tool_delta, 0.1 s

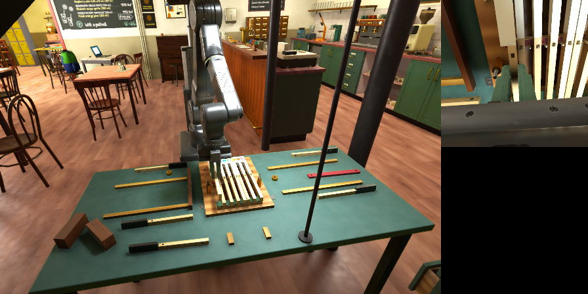R -33 488 671, 1 100 -4, 99 0 16, 9. Base. Camera 1323, -2 49 87, 100 3 0

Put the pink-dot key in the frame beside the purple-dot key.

R500501504500500500491
